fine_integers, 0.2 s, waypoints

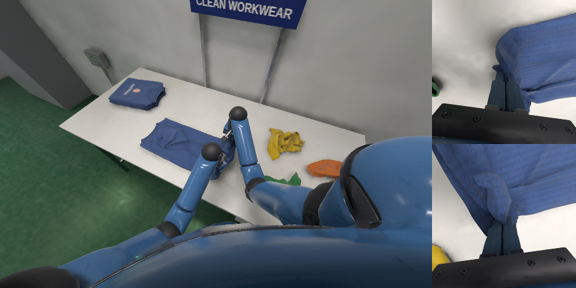R 554 -227 923, 13 1 -99, 66 74 9, 7. L 413 -123 924, 16 -20 -97, 89 46 5, 6. Base. Head -15 56. Camera 99 -18 1615, 54 -14 -83, -26 -97 0
55410,-22723,92345,10801,28280,887,687,41276,-12257,92410,15142,24668,-1272,631,0,0,0,-2609,9777

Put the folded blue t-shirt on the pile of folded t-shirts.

57283,-20281,95062,10652,27926,1080,711,43270,-9705,95072,14601,24574,-1176,701,-7,-6,-1,-2591,9773
